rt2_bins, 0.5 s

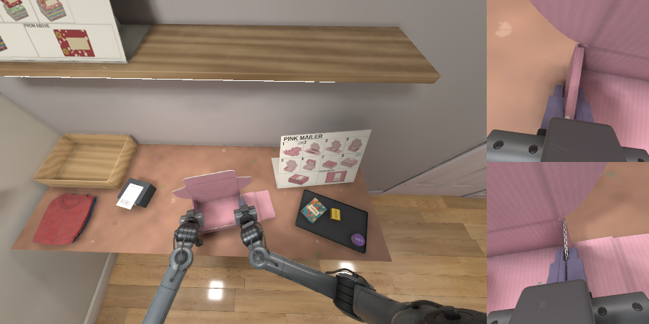R 462 -74 51, 82 -3 -57, -5 -100 -2, 6. L 477 153 30, 59 -2 -81, -6 -100 -1, 15. Base. Camera 224 -18 878, 47 -13 -87, -27 -96 0

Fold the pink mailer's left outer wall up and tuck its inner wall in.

0 128 128 129 128 128 128 255 127 128 123 127 120 128 223 128 128 128
